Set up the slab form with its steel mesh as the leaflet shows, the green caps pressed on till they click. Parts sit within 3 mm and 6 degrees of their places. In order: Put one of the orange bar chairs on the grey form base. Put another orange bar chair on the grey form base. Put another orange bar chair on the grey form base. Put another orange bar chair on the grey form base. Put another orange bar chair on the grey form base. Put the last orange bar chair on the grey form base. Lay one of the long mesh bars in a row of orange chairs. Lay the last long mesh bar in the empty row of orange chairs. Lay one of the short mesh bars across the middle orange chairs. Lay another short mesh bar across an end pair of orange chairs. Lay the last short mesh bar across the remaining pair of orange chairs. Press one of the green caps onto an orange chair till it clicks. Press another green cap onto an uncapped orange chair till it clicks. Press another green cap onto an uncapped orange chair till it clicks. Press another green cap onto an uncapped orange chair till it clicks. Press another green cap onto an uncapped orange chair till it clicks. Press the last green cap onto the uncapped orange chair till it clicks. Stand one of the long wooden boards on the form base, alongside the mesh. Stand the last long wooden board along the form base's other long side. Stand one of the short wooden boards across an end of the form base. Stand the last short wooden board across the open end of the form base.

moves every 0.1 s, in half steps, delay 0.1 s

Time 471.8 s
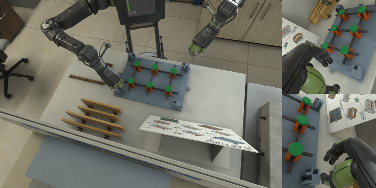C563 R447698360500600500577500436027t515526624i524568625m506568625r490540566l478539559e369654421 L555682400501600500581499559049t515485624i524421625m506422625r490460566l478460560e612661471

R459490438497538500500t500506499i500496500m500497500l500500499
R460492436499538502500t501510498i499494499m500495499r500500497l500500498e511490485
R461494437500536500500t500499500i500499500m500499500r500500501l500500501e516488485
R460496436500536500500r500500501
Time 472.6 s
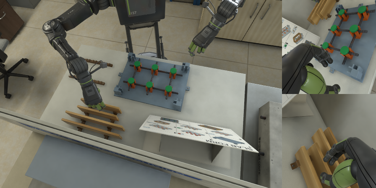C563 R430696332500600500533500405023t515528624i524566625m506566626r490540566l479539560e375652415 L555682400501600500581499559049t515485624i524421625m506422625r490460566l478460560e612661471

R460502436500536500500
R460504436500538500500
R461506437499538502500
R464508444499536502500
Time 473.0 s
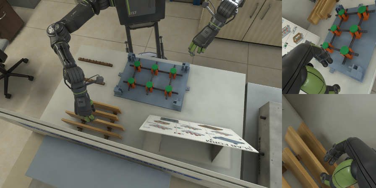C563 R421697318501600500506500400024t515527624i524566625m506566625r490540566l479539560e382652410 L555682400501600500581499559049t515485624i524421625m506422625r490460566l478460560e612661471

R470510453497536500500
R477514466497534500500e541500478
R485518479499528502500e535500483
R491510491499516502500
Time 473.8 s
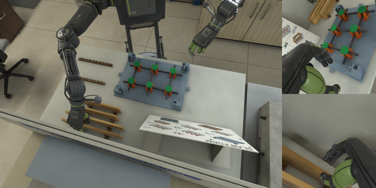C563 R413702307500600500472500404024t515527624i524566625m506566625r490540566l479539560e394652403 L555682400501600500581499559049t515485624i524421625m506422625r490460566l478460560e612660471

R500512503
R500526503501500498500
R499532502t500504499i500498499m500498499r500500499l500500499
R499530502t500504500i500496500m500495500r499500500l500500499
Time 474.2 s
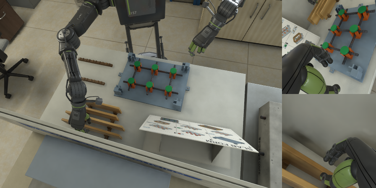C563 R414706307500600500472500404024t515527624i524566625m506566625r490540566l479539560e395654403 L555682400501600500581499559049t515485624i524421625m506422625r490460566l478460560e612660471

R500522503l501500500
R500512503t500502501i500497501m500496501r500500501l500500501
R499506502t500503500i500496500m500495500
Rt500504500i500495500m500494500
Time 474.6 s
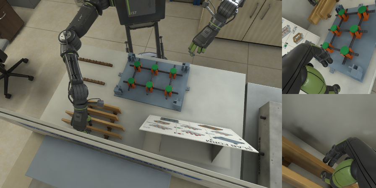C563 R414710307500600500472500404015t515531624i524562626m506561626r490540566l479539560e395656403 L555682400501600500581499559049t515485624i524421625m506422625r490460566l478460560e612660471

Rt500504500i500494500m500494500
Rt500499500i500495500m500499500
Ri500494500
Rt500505498i500498499m500497498r500500499l500500499
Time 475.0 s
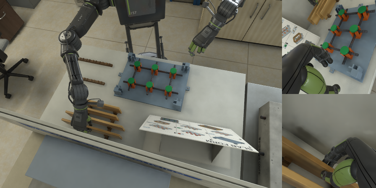C563 R414710306500600500472500404010t515532625i524557626m507557626r490540566l478539560e395656403 L555682400501600500581499559049t515485624i524421625m506422625r490460566l478460560e612660471

Rt501512497i499497498m500494498r500500498l501500498
Rt501517495i498495497m499492497r500500497l501500497
Rt501517495r500500497
Rt501515495i499493497m499492496r500500497l501500497
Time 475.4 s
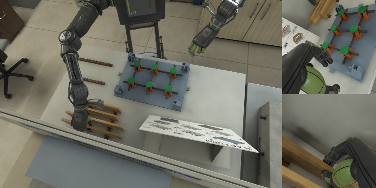C563 R414710306500600500472500404007t515534624i524556625m506556626r490540564l479539558e395656403 L555682400501600501581499559049t515485624i524421625m506422625r490460566l478460560e612660471

Rr500500497
Rr500500497l501500498
Ri498494498r500500497l500500498
hold
Rr500501497l500500498
R499494502
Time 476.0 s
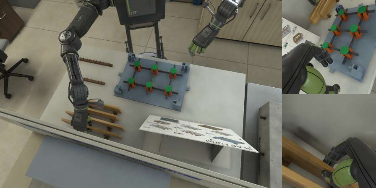C563 R414710306500600500473500404007t515534624i523556625m506556625r490540559l479539554e395657403 L555682400501600500581499559049t515485624i524421625m506422625r490460566l478460560e612660471

R499476502
R500452503i499493498r499501499l500501499
R500426503
R502408504
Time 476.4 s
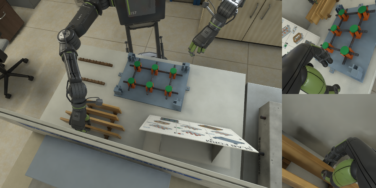C563 R414705306500600500473500404007t515534624i523556625m506556625r490541557l479540552e395655403 L555682400501600501581499559049t515485624i524421625m506422625r490460566l478460560e612660471

R506406509r500501499l500501499e504454498
R516422519503500500500e502458501
R537448544506500499500e487472508
R561468569508500499500e478480514
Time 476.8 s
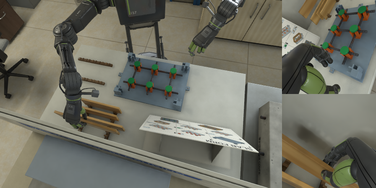C563 R416687309501600501472501404007t515534624i523557626m506556625r490542556l478541551e394646403 L555682400500600500581499559049t515485624i524421625m506422625r490460566l478460560e612660471

R569484582510500497500e479484512
R572488584510500497500
R571492586510500497500
R572494584510500497500
